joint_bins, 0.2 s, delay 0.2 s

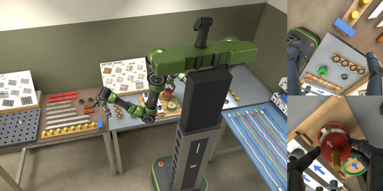R joints -23 3 105 23 -75 144, 483 -9 111, 0 0 -100, -52 -85 0, 53, tips 0 -35 144, 12 35 146, -12 35 146. L joints 66 2 121 23 -90 149, 287 584 201, -1 0 -100, 88 47 0, 126, tips 0 75 145, 12 -74 147, -12 -74 147. Torso joints 718. Base. Camera -908 538 1423, 71 -16 -68, -24 -97 -2

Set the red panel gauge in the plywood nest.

128 128 124 128 132 127 77 128 128 128 128 128 128 128 128 128 128 128 128 128 128 128 255 128 128 128 128 128 128 128 128 128 128 128 128 128
